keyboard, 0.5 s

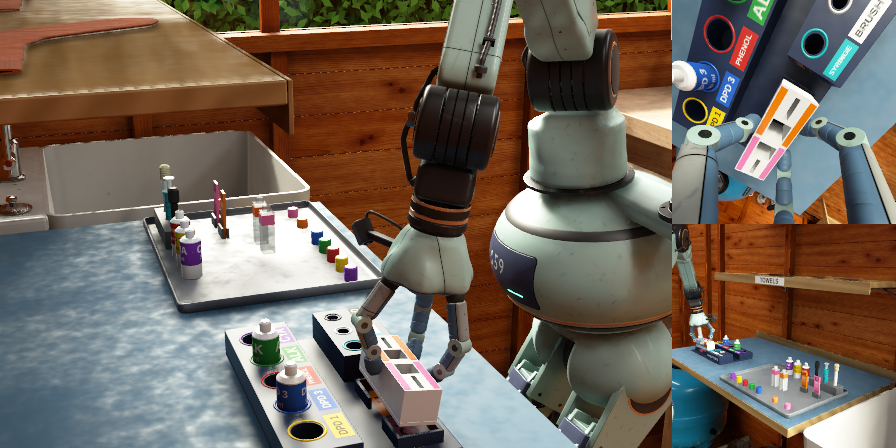R 71 447 880, -17 99 -1, 94 16 31, 43, tips 0 -37 147, 21 13 145, -23 13 145. Base. Camera 512, 0 32 95, 100 1 0

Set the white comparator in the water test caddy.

> f7 s2 k1 x15
